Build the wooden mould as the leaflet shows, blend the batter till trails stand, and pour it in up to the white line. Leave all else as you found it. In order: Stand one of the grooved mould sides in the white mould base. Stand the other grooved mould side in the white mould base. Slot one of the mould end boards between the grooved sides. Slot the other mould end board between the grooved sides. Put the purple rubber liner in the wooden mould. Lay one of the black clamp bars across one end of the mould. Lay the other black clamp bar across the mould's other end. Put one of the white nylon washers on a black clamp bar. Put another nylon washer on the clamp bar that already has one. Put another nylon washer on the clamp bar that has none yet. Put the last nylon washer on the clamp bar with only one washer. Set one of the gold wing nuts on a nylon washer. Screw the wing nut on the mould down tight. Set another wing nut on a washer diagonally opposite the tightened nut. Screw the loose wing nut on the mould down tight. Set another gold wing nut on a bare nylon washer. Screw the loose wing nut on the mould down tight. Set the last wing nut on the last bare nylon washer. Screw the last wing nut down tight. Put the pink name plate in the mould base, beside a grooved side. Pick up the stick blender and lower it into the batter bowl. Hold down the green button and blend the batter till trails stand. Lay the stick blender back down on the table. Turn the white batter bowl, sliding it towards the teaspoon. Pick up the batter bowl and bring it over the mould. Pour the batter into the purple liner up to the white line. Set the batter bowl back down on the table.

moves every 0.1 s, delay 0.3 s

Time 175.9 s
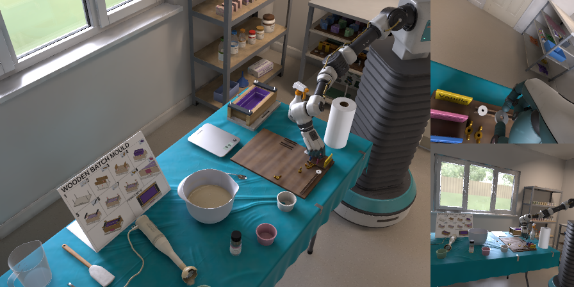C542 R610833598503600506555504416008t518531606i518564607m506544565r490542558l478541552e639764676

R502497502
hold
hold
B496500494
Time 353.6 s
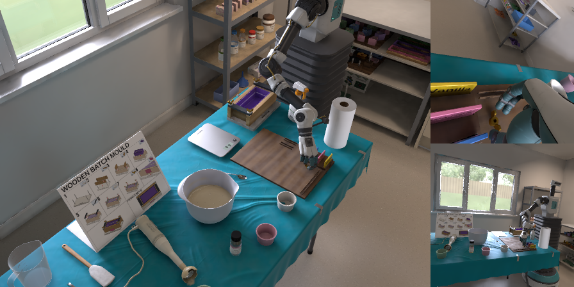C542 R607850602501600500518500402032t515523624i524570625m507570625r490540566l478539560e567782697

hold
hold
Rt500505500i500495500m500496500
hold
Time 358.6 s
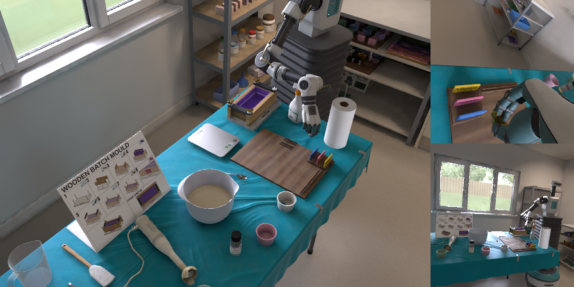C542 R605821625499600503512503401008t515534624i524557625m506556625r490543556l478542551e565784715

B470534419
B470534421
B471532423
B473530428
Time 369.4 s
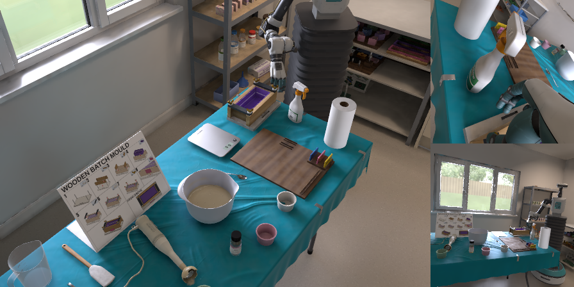C542 R585828723500600500513500401040t517517625i523573625m506572625r490540566l479539560e579799824

R495499493500494500500t498506499
R494498495499494500500t497505499
R493499497499495500500t496504500
R492499500500495500500
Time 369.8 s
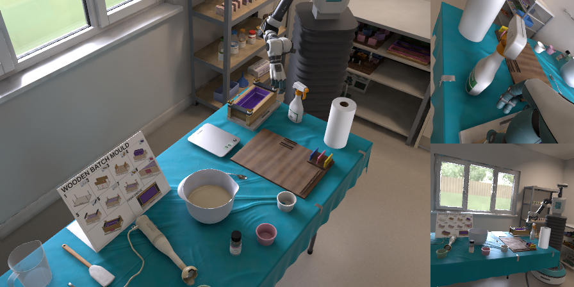C542 R584828720500600500520500402036t518521624i523573625m506572625r490540566l479539560e578798820

R492500503500495500500t495500500
R493499505500495500500t496497500
R494500507500495500500t496496500
R496499508500494500500t497494500
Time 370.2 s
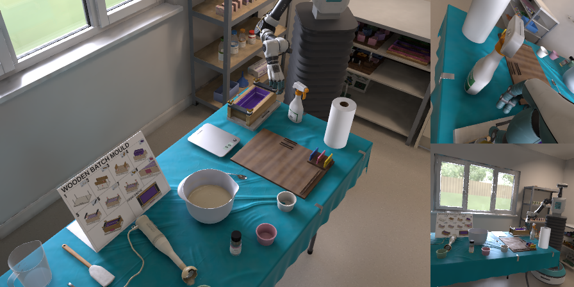C542 R581828718500600500527500404031t517527624i523573625m506572625r490540566l479539560e573795820

R497500510501494501500t497494501
R499500510501494500500t498493501
R502500511500495500500t499493501
R504499511500495500500t500494501
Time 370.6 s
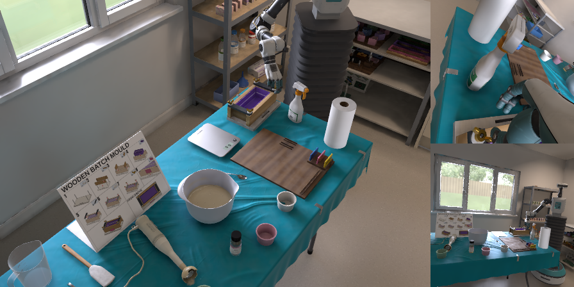C542 R579828721500600500534499406032t514526624i523573625m506572625r490540566l479539560e566791822

R506499510500495500500t501494500
R508499508500495500500t502496500
R509499507500495500500t503497500
R511499505500495500500t504498501
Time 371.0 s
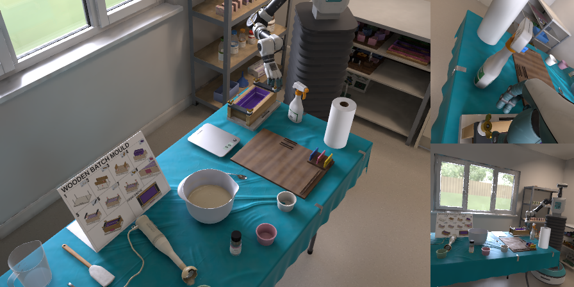C542 R579828724500600500540500409036t512521624i523573625m506572625r490540566l479539560e562788825

R511499504500495500500t505499501
R512498501500495500500t505500500
R512498499500495500500t505502500
R512498497500495500500t504503500
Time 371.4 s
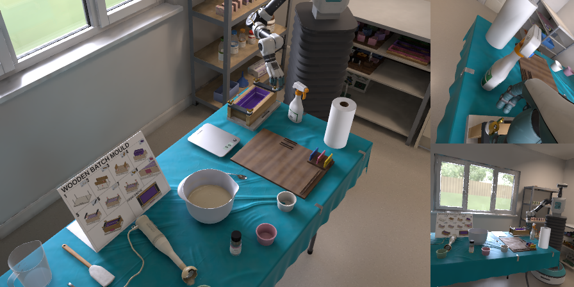C542 R582828727500600500547500412040t512518625i523573625m506572625r490540566l479539560e561787826

R510499495500495500500t504504500
R508499493500495500500t503505500
R506499492500495500500t502506499
R505499491500495500500t501507499
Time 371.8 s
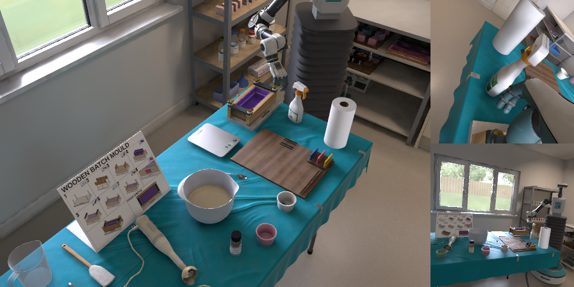C542 R586828727500600500553500415041t515517625i523573625m506572625r490540566l479539560e564790825

R503499491500495500500t500507499
R502498491500495500500t499507499
R500498494
R500499497500498500500t497505499
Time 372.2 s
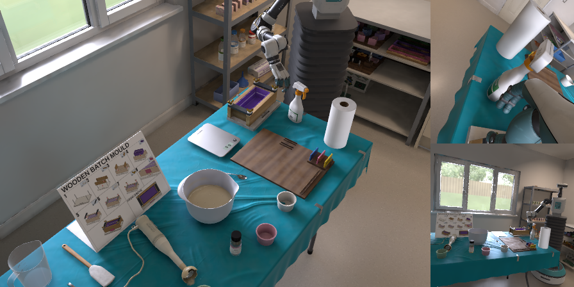C542 R588829724500600500558500419038t518519625i523573625m506572625r490540566l479539560e568792821

hold
Rt496501500
Rt496500500
Rt496499500
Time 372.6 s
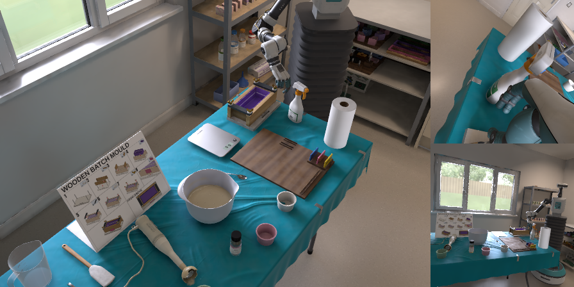C542 R588828722500600500562500421033t518524624i523573625m506572625r490540566l479539560e569793818

hold
Rt497498500
R499499497500498500500t497497501
R497499495500496500500
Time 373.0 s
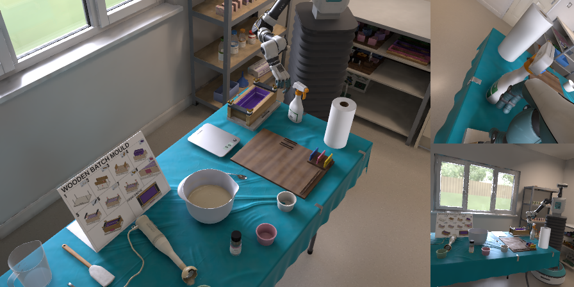C542 R588828722500600500562500421033t516525624i523573625m506572625r490540566l479539560e569793818

R494498495500495500500t497497500
R493499496500495500500t497498500
R492499498500495500500
R492499500500494500500t497497500
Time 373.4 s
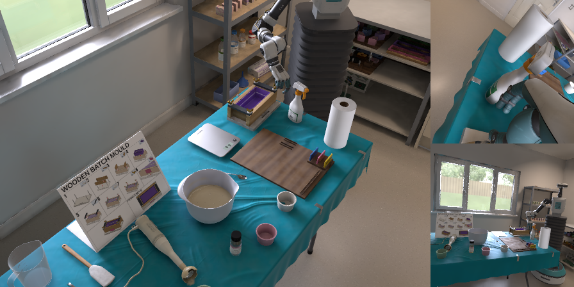C542 R587828721500600500564500423035t515522625i523573625m506572625r490540566l479539560e569792816

R492499503500494500500t497497500
R492499505500494500500t497496500
R494499507500495500500
R495500509500495500500
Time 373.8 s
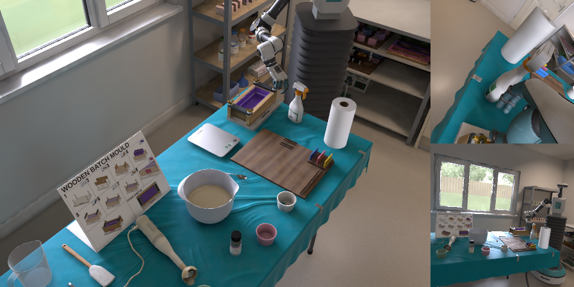C542 R584828720500600500569500428034t515523624i523573625m506572625r490540566l479539560e566790815

R498500510500495500500t500496500
R500499511500494500500t502496500
R502499511500494500500
R503499511500495500500t504497501
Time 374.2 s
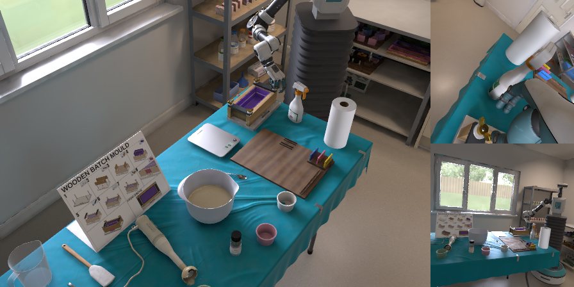C542 R581829722500600500574500433035t511522624i523573625m506572625r490540566l479539560e562787816

R505499510500495500500
R507498509500495500500t504498501
R509498507500495500500t504499500
R511498506500495500500t505500500
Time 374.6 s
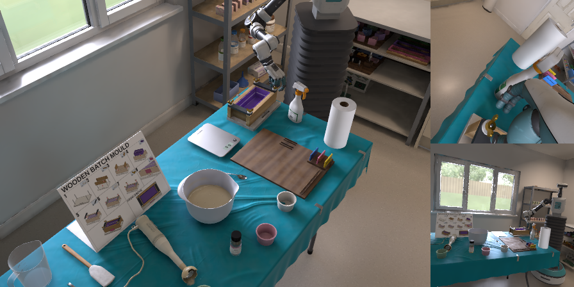C542 R582829726500600500579500439038t512520624i523573625m506572625r490540566l479539560e558784818

R512499504500495500500t505501500
R512499502500495500500t504503500
R511498499500495500500t503504500
R511498497500495500500t502505500
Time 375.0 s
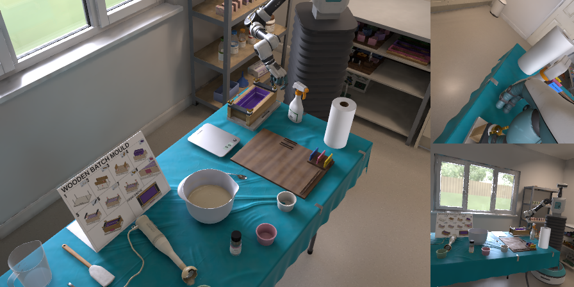C542 R584829729500600500583500444040t514517625i523573625m506572625r490540566l479539560e558784819

R510499496500495500500t502506500
R508499494500495500500t501506499
R506499493500495500500t500507499
R504499491500495500500t499506499
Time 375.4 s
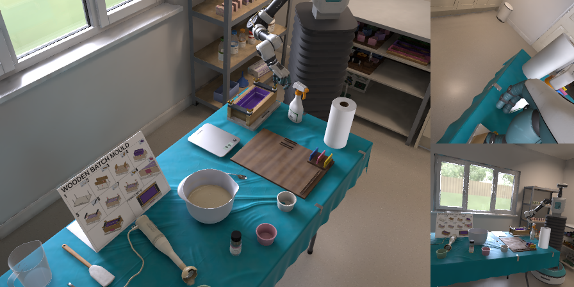C542 R588829729500600500587500450040t517517625i523573625m506572625r490540566l479539560e562787818

R502499491500495500500t498505499
R500499491500495500500t497504499
R498498492500495500500t496503500
R496498493500494500500t495501500
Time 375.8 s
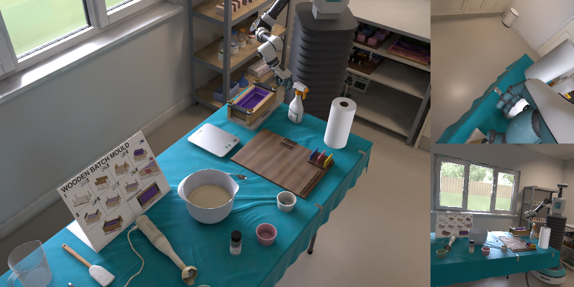C542 R590829726500600500590500456036t519522624i523573625m506572625r490540566l479539560e566790813

R494499495500494501500
R493499497500495501500t495498500
R492499499500495500500t496497500
R491499500500495500500t497496500
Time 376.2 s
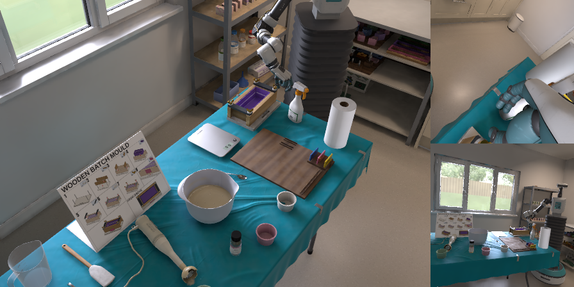C542 R589829723501600500593499463032t517526624i523573625m506572625r490540566l479539560e568791808

R491500503500494500500t498494501
R493499505500495500500t499493501
R493499507500495500500
R495499508500495500500t501494501
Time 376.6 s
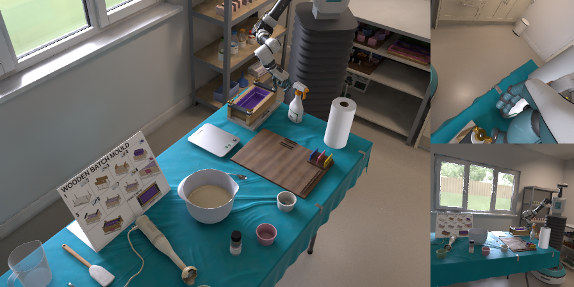C542 R586829723500600500595500469031t513526624i523573625m506572625r490540566l479539560e568789806

R496499510500495500500t501494500
R499499511500495500500t502495500
R500499512500495500500t503496500
R503499511500494500500t504498500
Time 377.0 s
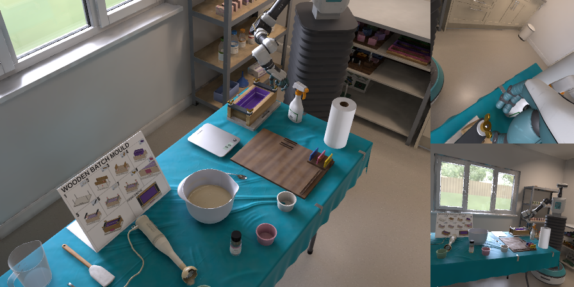C542 R583829725500600500597500476036t512521624i523573625m506572625r490540566l479539560e565787806

R505498511500495500500t504499501
R507498510500495500500t504501501
R508499509500495500500t505502500
R509499507500495500500t505503500
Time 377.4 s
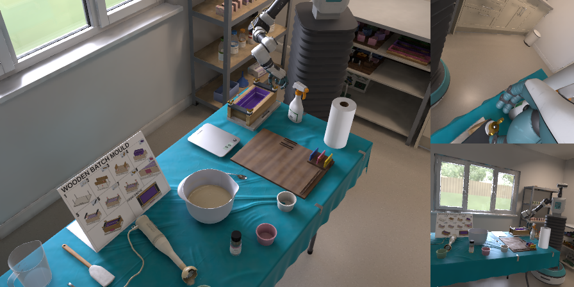C542 R583829729500600500599500484040t513518624i523573625m506572625r490540566l479539560e563786808

R510498504500495500500t505504500
R511498502500495500500t503505500
R511498500500495500500t502506499
R511499498500495500500t501507499
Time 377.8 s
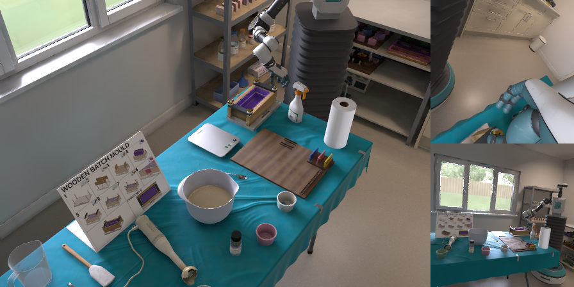C542 R585829732500600500600500490041t515517625i523573625m506572625r490540566l479539560e563787810

R510499496500495500500t500507499
R508499494500495500500t499507499
R506498493500495500500t498506499
R504498492500495500500t497505499
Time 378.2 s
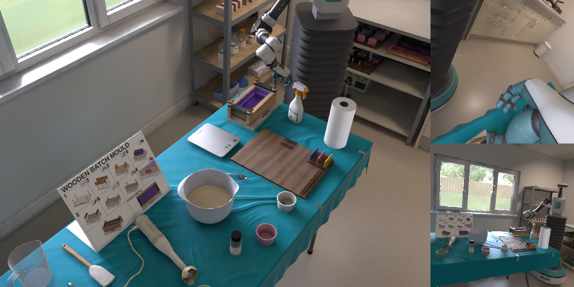C542 R589829732500600500600500497038t518519625i523573625m506572625r490540566l479539560e567789808

R502498491500494500500t496503500
R500499491500494501500t495501500
R498499492500495500500t495499500
R496499494500495500500t496497500
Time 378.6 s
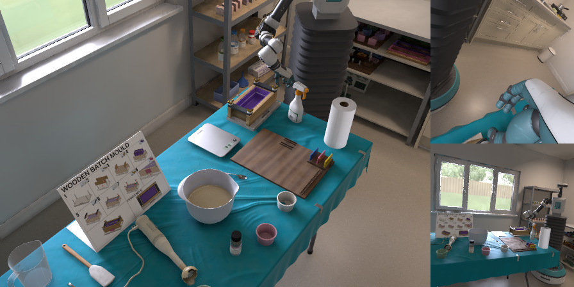C542 R591829729500600500600500504033t518525624i523573625m506572625r490540566l479539560e571791803

R498499497t496496500
R501498499t498502501i500493500m500493500
R502494500t499501501i500488500m500488500
R500490501t501502501m500490500
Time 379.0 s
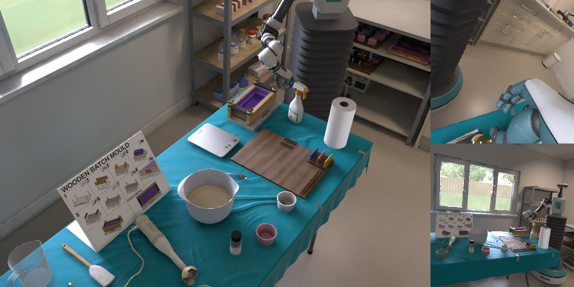C542 R590829727501600500599499511030t516527624i523573625m506572625r490540566l479539560e574791798

R495488503t501504500
R489490505t501504500
R482493507t500502499i500498499m500498499
R480496508t501508497i500495498m500495498r500500498l500501498
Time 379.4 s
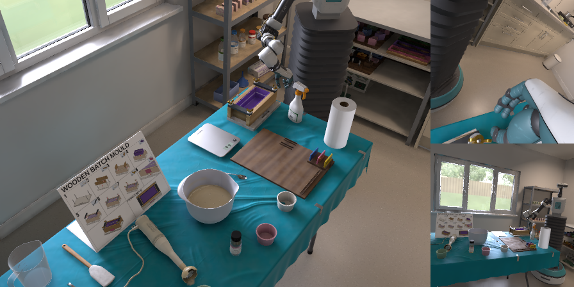C542 R590828726500600500599500512019t514528624i524563626m506562625r490540566l479539560e574791797

R481498507t500503499i500498500m500498500r500500499l500501500
R487498506t501508498i499497499m500497499r500500498l500501498
R494498503t501511497i499496499m499496498r500500497l501500497
Rl501500497
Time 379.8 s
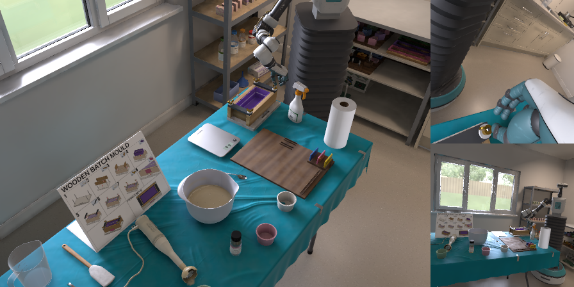C542 R583825729500600500599500512008t516535623i523558624m506558624r490540565l479539559e568787800

R501499500t499493503i501505502m500504502r500500502l500500502
Ri501506502m501506503r500500502l500499503
Rr500500502
Rr500500502l500500501
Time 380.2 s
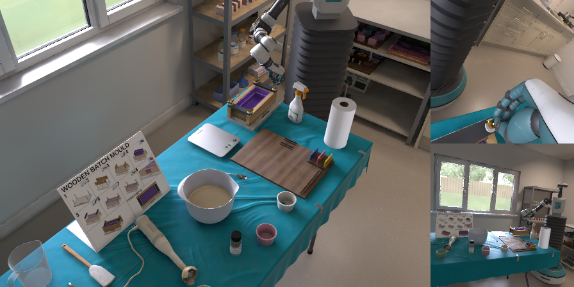C542 R580825730501600500599499512000t516544621i523555624m506554622r490540562l479540556e565785801

hold
R501498501
hold
R500500501
R500503501
R500507501
R500509500
